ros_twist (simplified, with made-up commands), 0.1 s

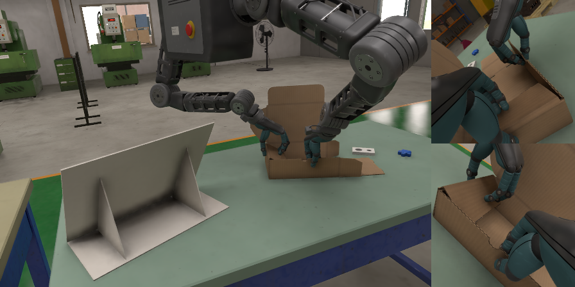R 254 -211 57, 1 0 -100, 38 92 0, 0, tips 16 40 123, 20 52 125, 5 50 123, -12 48 122. L 207 -74 71, 3 -3 -100, -82 57 -4, 41, tips 14 -10 124, 21 -64 124, 4 -67 124, -12 -66 121. Base. Camera -525 -903 521, 47 81 -35, 85 -52 -7

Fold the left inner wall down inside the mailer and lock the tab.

right_twist: {linear: {x: 0.000, y: 0.000, z: 0.000}, angular: {x: 0.00, y: 0.00, z: 0.00}}
right_gripper: {position: 0.000}
right_thumb: {thumb_x: 0.000, thumb_y: 0.000, thumb_z: 0.000}
right_index: {index_x: 0.000, index_y: 0.000, index_z: 0.000}
right_middle: {middle_x: 0.000, middle_y: 0.000, middle_z: 0.000}
right_ring: {ring_x: 0.000, ring_y: 0.000, ring_z: 0.000}
left_twist: {linear: {x: -0.009, y: 0.009, z: -0.024}, angular: {x: 0.06, y: 0.12, z: 0.00}}
left_gripper: {position: 0.024}
left_thumb: {thumb_x: 0.005, thumb_y: -0.068, thumb_z: -0.016}
left_index: {index_x: 0.000, index_y: 0.037, index_z: -0.010}
left_middle: {middle_x: 0.000, middle_y: 0.011, middle_z: -0.005}
left_ring: {ring_x: 0.000, ring_y: 0.000, ring_z: 0.000}
cmd_vel: {linear: {x: 0.000, y: 0.000}, angular: {z: 0.00}}
